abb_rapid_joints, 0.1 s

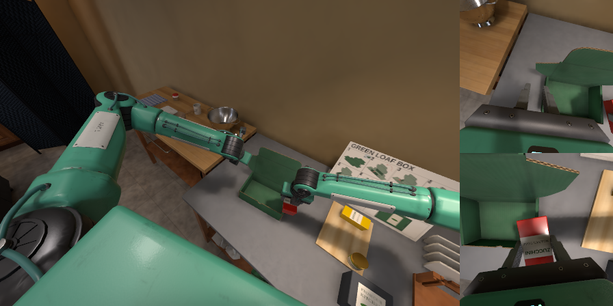R joints 82 28 -110 107 63 -68 84, 539 -76 147, 21 1 -98, 6 -100 0, 57. L joints 90 44 -111 117 43 -66 79, 606 185 238, 57 0 -82, -13 -99 -9, 26. Torso joints 841. Base. Head 24 45. Camera 131 34 774, 64 29 -71, 41 -91 0
T_ROB_R: MoveAbsJ [82.2,27.8,-109.8,106.8,63.0,-68.1,84.1], vmax, fine, tool0;
T_ROB_R: g_MoveTo 56.7;
T_ROB_L: MoveAbsJ [89.8,44.4,-110.9,117.0,43.1,-65.9,78.8], vmax, fine, tool0;
T_ROB_L: g_MoveTo 25.5;
Set_torso [840.9];
Set_base [0.0,0.0,0.0];
Set_head [24.0,45.0];

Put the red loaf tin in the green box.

T_ROB_R: MoveAbsJ [81.5,19.6,-107.2,103.7,63.9,-73.7,97.6], vmax, fine, tool0;
T_ROB_R: g_MoveTo 53.8;
T_ROB_L: MoveAbsJ [89.9,44.9,-111.0,117.1,43.0,-65.6,78.5], vmax, fine, tool0;
Set_base [0.0,0.2,0.0];
